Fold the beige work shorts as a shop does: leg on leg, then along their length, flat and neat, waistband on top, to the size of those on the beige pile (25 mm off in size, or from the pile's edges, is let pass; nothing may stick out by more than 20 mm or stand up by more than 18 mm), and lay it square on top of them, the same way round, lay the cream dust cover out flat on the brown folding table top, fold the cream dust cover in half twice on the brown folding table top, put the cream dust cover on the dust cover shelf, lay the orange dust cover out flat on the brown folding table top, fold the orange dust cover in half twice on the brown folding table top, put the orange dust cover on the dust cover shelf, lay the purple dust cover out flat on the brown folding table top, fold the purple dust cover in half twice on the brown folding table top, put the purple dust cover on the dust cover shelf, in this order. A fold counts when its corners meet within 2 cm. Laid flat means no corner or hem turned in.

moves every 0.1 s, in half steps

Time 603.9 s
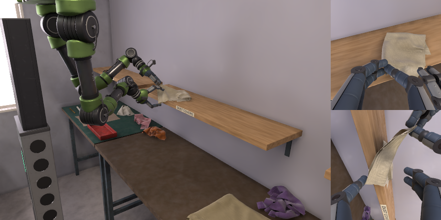C520 R490616625590515541514401505080t500451645i512547647m488547647e417605522 L487599649566572522521511403000t500505643i512496645m488492646e381601617

hold
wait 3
R494498495t500506500i500495500m500495500
R489498491
R489498491t500506500i500495500m500495500
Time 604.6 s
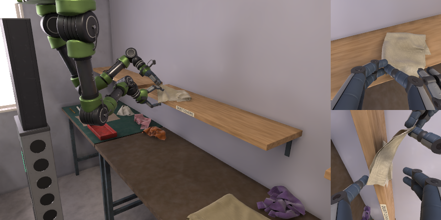C520 R489615625590514541514401505072t500455645i512544647m488544647e417605521 L487599649566572522521511403000t500505643i512496645m488492646e381601617

Rt500505500i500495500m500495500
R496500495t500505500i500495500m500495500
Rt500505500i500495500m500495500
Rt500505500i500495500m500495500
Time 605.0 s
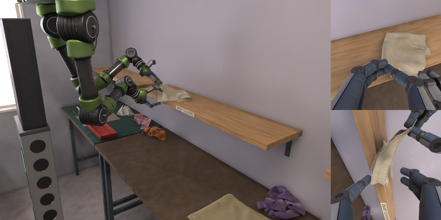C520 R489615624590514541514401504061t500461645i512539647m488539647e417605520 L487599649566572522521511403000t500505643i512496645m488492646e381601617

Rt500505500i500495500m500495500
Rt500505500i500495500m500495500
R498498497t500505500i500495500m500495500
Rt500505500i500495500m500495500
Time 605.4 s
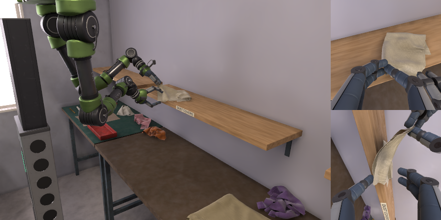C520 R489616624590514541514401505050t500467645i512533647m488533647e417605520 L487599649566572522521511403000t500505643i512496645m488492646e381601617

Rt500505500i500495500m500495500
Rt500505500i500495500m500495500
Rt500504500i500495500m500495500
Rt500504500i500495500m500495500
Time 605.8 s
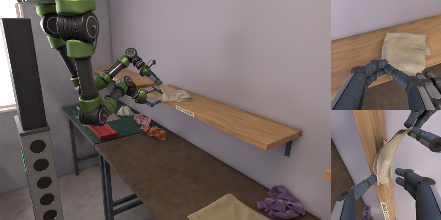C520 R489615624590514541514401505039t500472645i512528647m488528647e417605520 L487599649566572522521511403000t500505643i512496645m488492646e381601617

Rt500504500i500495500m500495500
Rt500504500i500495500m500495500
Rt500504500i500495500m500495500
Rt500504500i500495500m500495500
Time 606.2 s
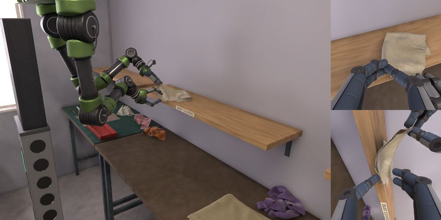C520 R489615624590514541514401505028t500477645i512522647m488522647e417605520 L487599649566572522521511403000t500505643i512496645m488492646e381601617

Rt500504500i500495500m500495500
Rt500504500i500495500m500495500
Rt500504500i500495500m500495500
Rt500504500i500495500m500495500
